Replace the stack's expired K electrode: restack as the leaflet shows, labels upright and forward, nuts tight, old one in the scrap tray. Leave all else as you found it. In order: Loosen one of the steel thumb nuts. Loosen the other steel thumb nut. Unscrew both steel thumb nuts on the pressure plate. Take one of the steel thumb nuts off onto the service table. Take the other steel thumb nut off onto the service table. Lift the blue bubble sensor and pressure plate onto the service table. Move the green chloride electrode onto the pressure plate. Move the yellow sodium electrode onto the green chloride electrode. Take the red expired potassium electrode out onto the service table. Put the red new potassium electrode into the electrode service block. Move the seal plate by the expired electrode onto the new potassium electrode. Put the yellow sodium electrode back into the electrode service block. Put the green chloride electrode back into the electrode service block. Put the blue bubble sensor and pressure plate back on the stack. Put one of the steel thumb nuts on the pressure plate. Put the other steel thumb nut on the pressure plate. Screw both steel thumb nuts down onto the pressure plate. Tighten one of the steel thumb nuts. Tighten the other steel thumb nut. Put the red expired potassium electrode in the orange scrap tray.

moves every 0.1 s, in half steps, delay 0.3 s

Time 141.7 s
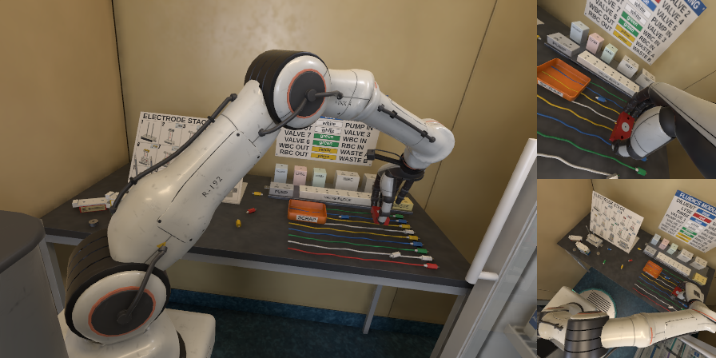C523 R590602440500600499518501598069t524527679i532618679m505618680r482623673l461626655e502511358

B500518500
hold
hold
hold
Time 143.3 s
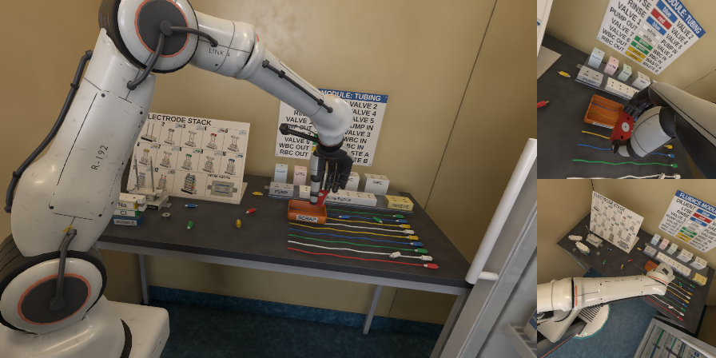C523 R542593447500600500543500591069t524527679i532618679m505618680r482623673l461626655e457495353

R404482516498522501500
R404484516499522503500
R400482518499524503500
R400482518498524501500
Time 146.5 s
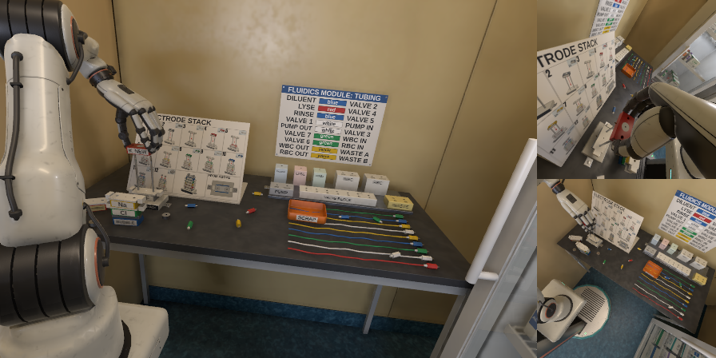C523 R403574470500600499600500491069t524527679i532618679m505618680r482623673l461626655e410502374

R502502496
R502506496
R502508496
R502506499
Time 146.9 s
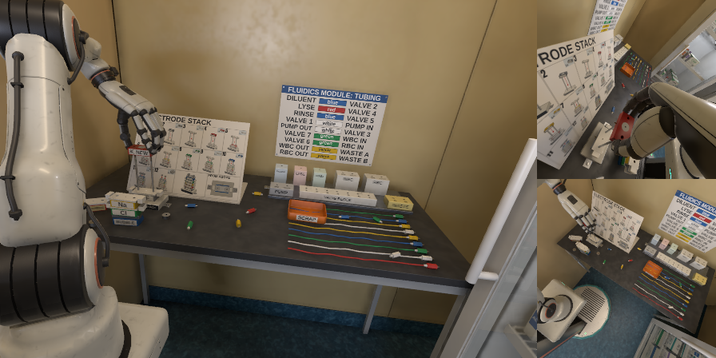C523 R404575470500600499599500490069t524527679i532618679m505618680r482623673l461626655e411502374

R502504499
R502504496
R502506496
R502508496
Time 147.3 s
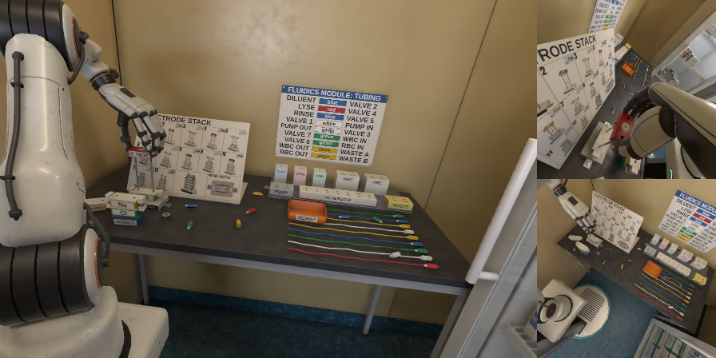C523 R404577470500600499599500490069t524527679i532618679m506618680r482623673l461626655e411502374

R502508496
R501508497
R501508497
R502506496
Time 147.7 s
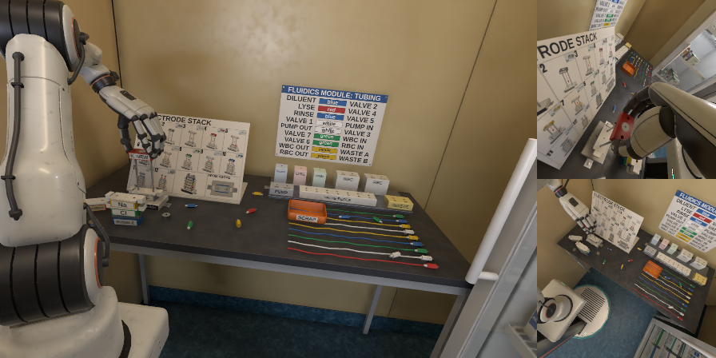C523 R404578470500600499599500490069t524527679i532618679m506618680r482623673l461626655e410502374

R502504496
R501498497
R501496497
hold
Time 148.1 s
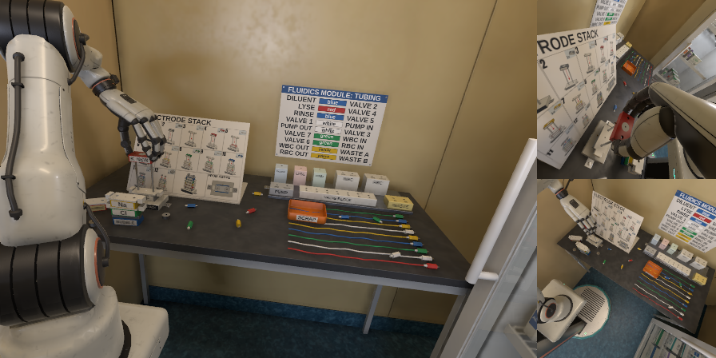C523 R404581470500600499599500490069t524527679i532618679m506618680r482623673l461626655e410502374

R503496498
hold
hold
R503494498
R503492498500502500500
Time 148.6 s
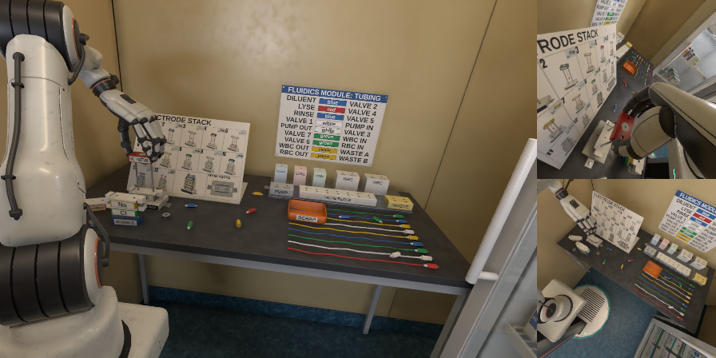C523 R404581470500600499599500490069t524527679i532618679m506618680r482623673l461626655e410502374

hold
hold
hold
hold
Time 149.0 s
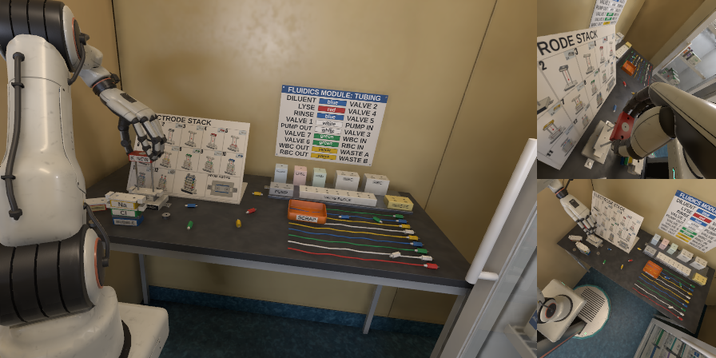C523 R404580470500600499599500489069t524527679i532618679m506618680r482623673l461626655e410502374

hold
R507498496
hold
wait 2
R505500497
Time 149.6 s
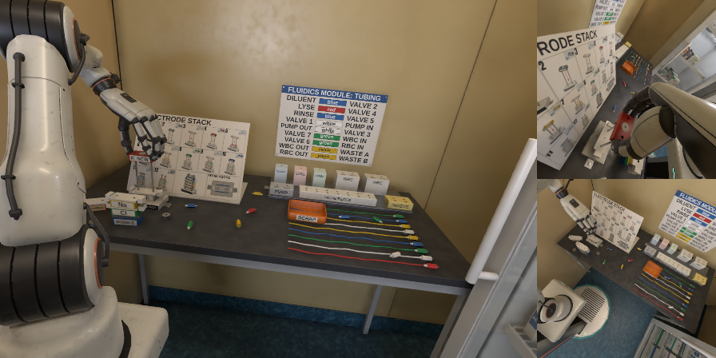C523 R405580470500600499599500489069t524527679i532617679m506618680r482623673l461626655e410502374

R505504497
R505506497
R503496498500500500500
hold
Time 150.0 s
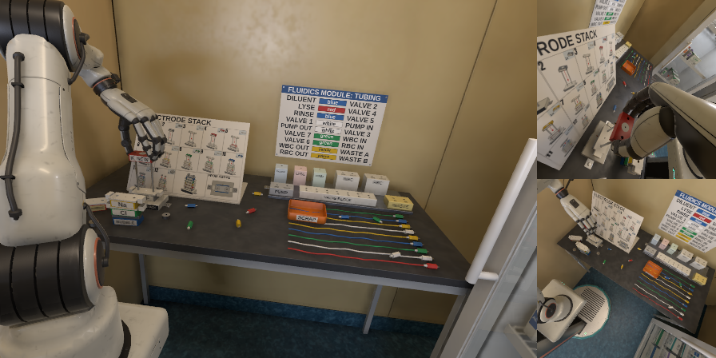C523 R405580470500600499599500489069t524527679i532617679m506617680r482623673l461626655e411502374

hold
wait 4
R501498497501502497500
hold
R502498499
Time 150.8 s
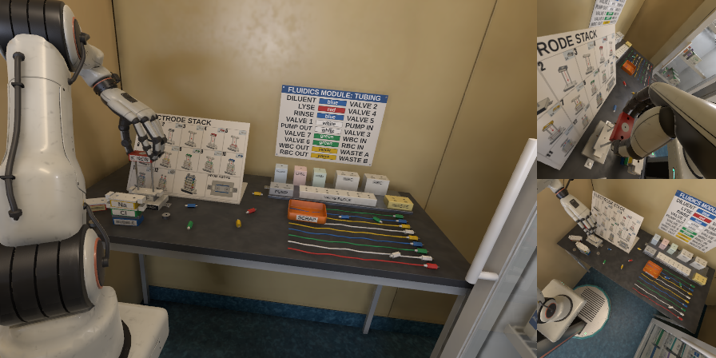C523 R405580470499600499599501489069t524527679i532617679m506617680r482623673l461626655e411502374

R502498499
hold
hold
R502502496
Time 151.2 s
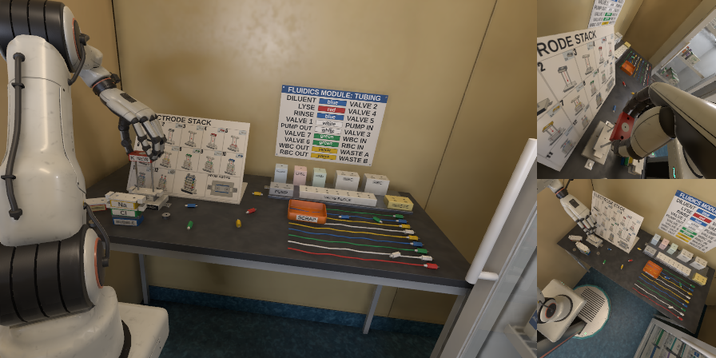C523 R405580470500600499599500488069t524527679i532617679m506618680r482623673l461626655e410502374

R502504496
R501496497
hold
hold
R503498498
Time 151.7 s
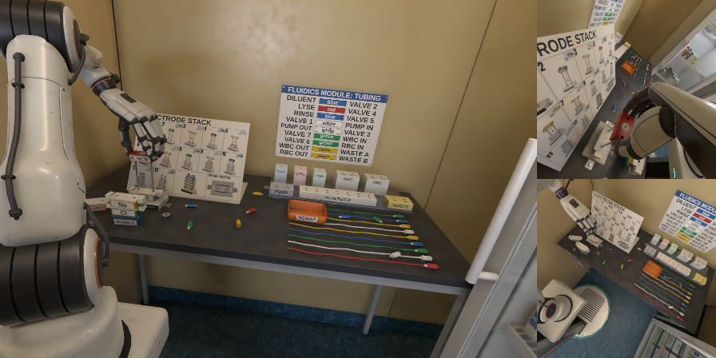C523 R405580470500600499599500488069t524527679i532617679m506618680r482623673l461626655e410502375

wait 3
R501500497
R499504498500498500500
R499506498
R501504497
